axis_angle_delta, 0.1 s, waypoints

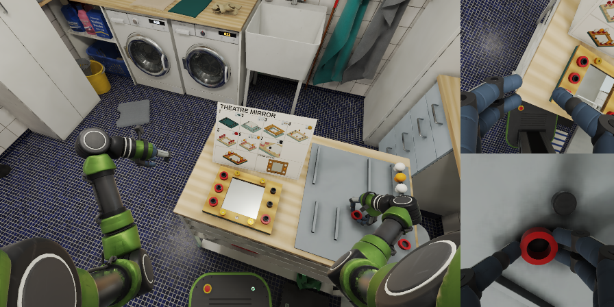R 401 -534 29, -2 -1 -100, -89 -46 2, 31, tips 0 -24 144, 12 24 147, -12 24 146. L 510 249 287, 28 -19 -94, 5 -98 21, 32, tips 0 25 146, 12 -24 147, -12 -24 146. Base. Head 0 57. Camera 103 -1 967, 54 0 -84, 0 -100 0

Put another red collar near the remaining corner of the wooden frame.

right position: 1.0 3.3 3.8; rotation: 0.54 -0.67 0.51 0.2; gripper: 1.5; thumb: 0.0 0.5 -0.1; index: 0.0 -0.6 -0.1; middle: 0.0 -0.5 -0.1
left position: 0.0 0.0 0.0; rotation: 0.74 -0.06 0.67 0.4; gripper: 3.2; thumb: 0.0 0.0 0.0; index: 0.0 0.0 0.0; middle: 0.0 0.0 0.0
base: 0.0 0.0 0.0
head: -0.8 -0.2
